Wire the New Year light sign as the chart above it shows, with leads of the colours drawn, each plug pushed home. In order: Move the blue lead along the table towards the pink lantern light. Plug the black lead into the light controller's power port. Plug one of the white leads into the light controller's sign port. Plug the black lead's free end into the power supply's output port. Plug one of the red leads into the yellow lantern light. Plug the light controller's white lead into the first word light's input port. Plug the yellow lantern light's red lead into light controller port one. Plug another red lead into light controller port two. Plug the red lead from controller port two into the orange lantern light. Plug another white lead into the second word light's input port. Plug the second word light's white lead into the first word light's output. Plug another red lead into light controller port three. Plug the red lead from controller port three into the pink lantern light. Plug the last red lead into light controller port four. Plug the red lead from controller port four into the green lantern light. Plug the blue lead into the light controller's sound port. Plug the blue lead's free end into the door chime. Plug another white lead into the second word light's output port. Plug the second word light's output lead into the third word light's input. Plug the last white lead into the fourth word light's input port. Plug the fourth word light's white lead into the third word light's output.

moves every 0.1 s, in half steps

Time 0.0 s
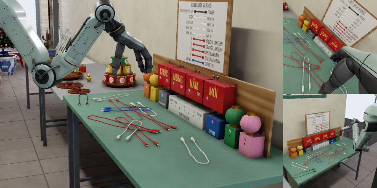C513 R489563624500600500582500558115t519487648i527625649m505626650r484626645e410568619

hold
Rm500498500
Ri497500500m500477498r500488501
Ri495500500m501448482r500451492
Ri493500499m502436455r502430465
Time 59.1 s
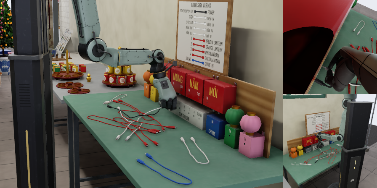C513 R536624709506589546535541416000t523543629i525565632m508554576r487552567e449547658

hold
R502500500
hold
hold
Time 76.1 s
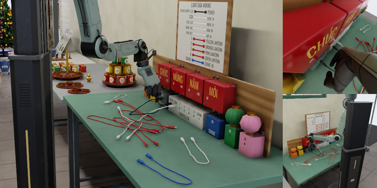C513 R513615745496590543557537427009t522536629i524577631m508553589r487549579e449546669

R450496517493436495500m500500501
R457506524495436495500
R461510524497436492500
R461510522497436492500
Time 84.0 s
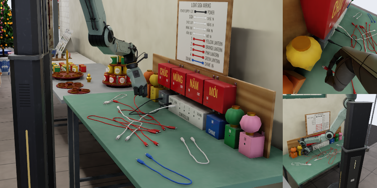C513 R501624770507590542536537414000t523543629i526565631m508554575r487552566e453536694

R500500500
hold
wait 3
R515500506
R530502512
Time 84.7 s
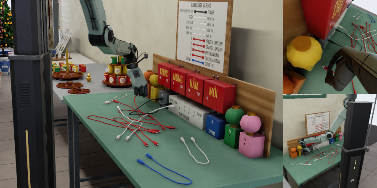C513 R503624771507590542536537414000t523543629i526565631m508555575r487552566e454536695

R534502511t501511495i501489493r500499501
R530502510
R519502507t502510495i502490493
R511498504t502511494i502489493
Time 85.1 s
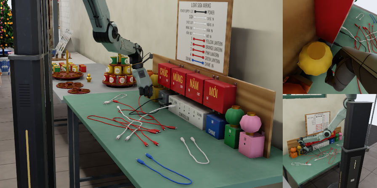C513 R509625773507590542536538414000t522543629i525565631m508555575r487552567e458532700

R506498501t502510495i502490493
R507498503
Ri502490494
Rt502511495i502489493
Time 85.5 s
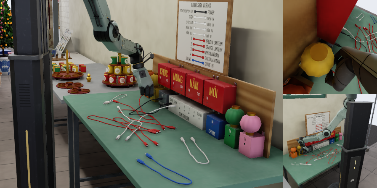C513 R510624773507590542536537414000t522543629i525565631m508555575r487551567e459531701

R502500502t502513494i502487492
Rt503515492i503485490
Rt503517490i502483488
Rt503519489i501481486
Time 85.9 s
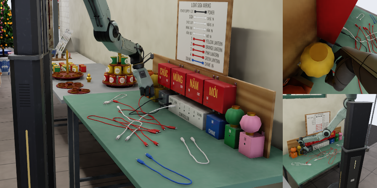C513 R510625773507590542535537414000t522544629i526565631m508555575r487551567e459531701

Rt504521488i503479485
R502498502
R504498501t504518490i504482487
R507498503t504517491i504483488
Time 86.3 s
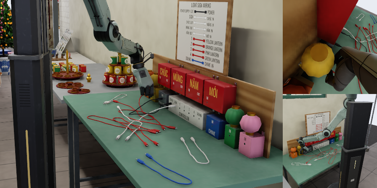C513 R510624774507590542536537414000t521544629i525566632m508555575r487551567e459531701

R509498505t504519489i504481486
R511498506t505521488i505479485
R513498506
R513496508
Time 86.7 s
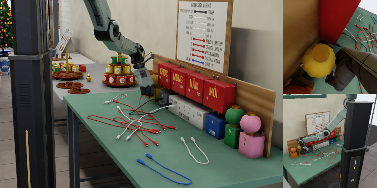C513 R511624774507590542536537414000t521544629i525566632m508555575r487551567e460531702

R515494508
R516496510
R516500512
R516498510
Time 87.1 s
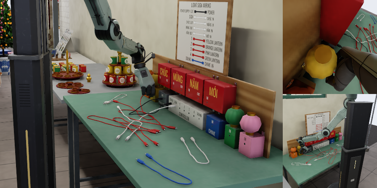C513 R512624774507590542535537414000t521544629i525566632m508555575r487551567e461529703

R511492506
R511494506
R511498506
hold
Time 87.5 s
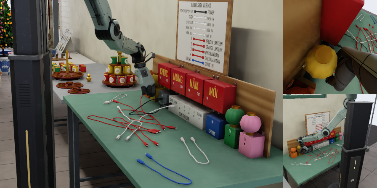C513 R512624774507590542535537414000t521544629i525566632m508555575r487551567e461530703

hold
R507500505
R500500502
R496500499
R492502497
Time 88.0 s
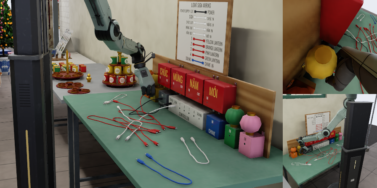C513 R512624774508590543535537414000t521544629i525566632m508555575r487551567e460530702

Rt505517491i504482487
Rt504512494i503486490m500500499r500501499
Rt504514493i504484489
R493502497t503516491i503483487m500499500
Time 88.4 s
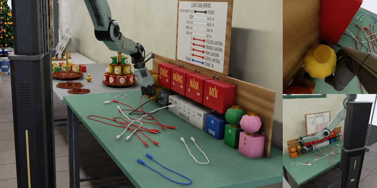C513 R511624774507590543536538414000t523544629i525565631m508555575r487552567e460531702

R495502497t503513493i503486490m500500501
R497502496t500505498i501495497
Rt499500500i501500500m500501500
Rt500499500i501501500
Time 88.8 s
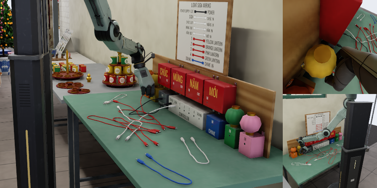C513 R511624774507590543536538414000t523543629i525566631m508555575r487552566e460531702

R498502498i500501500
Rt500498500i500501500
R496500499t500496500i500503500
R483492492t500493500i499509500m500498504r500498504
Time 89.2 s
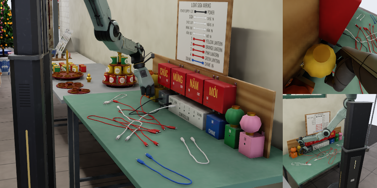C513 R511624774507590542536537414001t523541629i525568632m508555575r487552566e459531701

R470482486t499493500i498510499m500497508r500496507
R459476482t499497500i498507499m500498509r500497509
R450472479i499502500m500499508r500498508
R448472479t500501500m499500506r500500506
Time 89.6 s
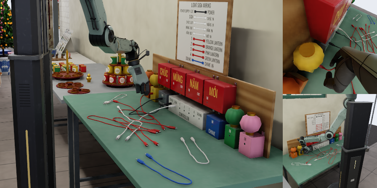C513 R502619770507590542536537414010t522535629i523577631m508552585r487548576e453537693

R449474481i500499500m499500504
R457478484
R468482487m500501502r500500501
R483490492
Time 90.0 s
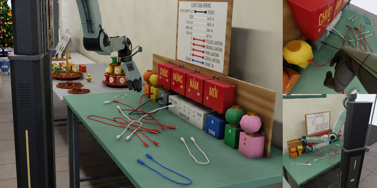C513 R493614766508590542536537414009t522536629i523577631m508552589r487549579e448541686

hold
hold
hold
hold
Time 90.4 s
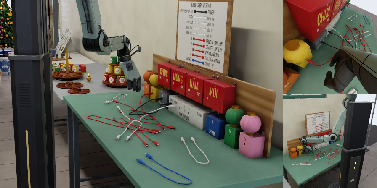C513 R492614766507590542536537414010t522536629i523577631m508553590r487549580e448541686

hold
R491504481498490498500
R483508464493476497500
R477512453491464495500
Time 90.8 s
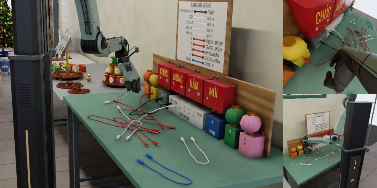C513 R490615761503592540546534418010t522536629i523577631m508553590r487549580e446543681

R476512449491454491500
R478512449490448489500
R479512453490446489500
R479512455490448489500
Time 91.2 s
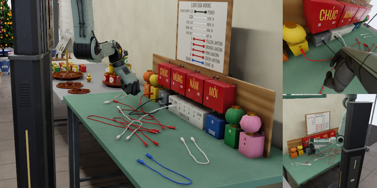C513 R485618750496594533577524441010t522536629i523577631m508553590r487549580e441547665

R479512457492448487500
R482510458494446485500
R481510456496448484500
R479512455498448486500
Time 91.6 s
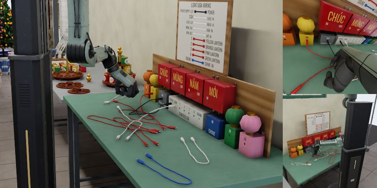C513 R480620740494597525596512476010t522536629i523577631m508553590r487549580e436548648

R477514453500448486500
R476512449500450486500
R476512447502454488500
R479512453503466492500
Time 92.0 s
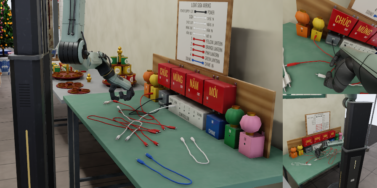C513 R475623729495597523599502512010t522536629i523577631m508553590r487549580e433546628

R482510462503480493500
R489506481502490498500
hold
hold
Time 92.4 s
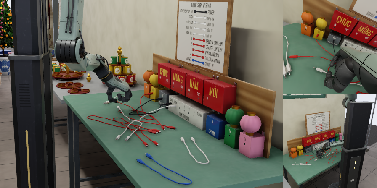C513 R473624726495597524598500519010t522536629i523577631m508553590r487549580e431544621

hold
R500500498
hold
hold
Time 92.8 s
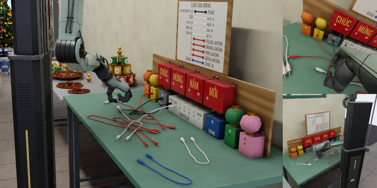C513 R473624725495597524598500519010t522536629i523577631m508553590r487549580e431544621

hold
R498514516500494500500
R496528531500488500500
R497536533500488500500
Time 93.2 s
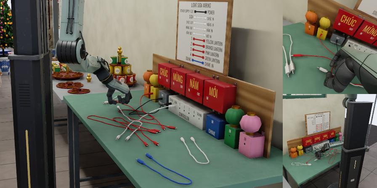C513 R473628730494597523597500524010t522536629i523577631m508553590r487549580e432545624

R498536527500488500500
R498532516
R499524506
R498512502
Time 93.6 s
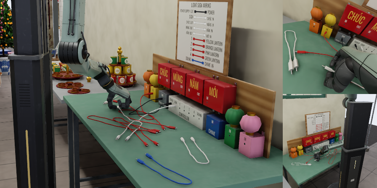C513 R472634733493597523596500528009t522536629i523577631m508553590r487549580e432546629

hold
R500502500
hold
Rt500501500i500498500
Rt500504500i501495500
R500504500
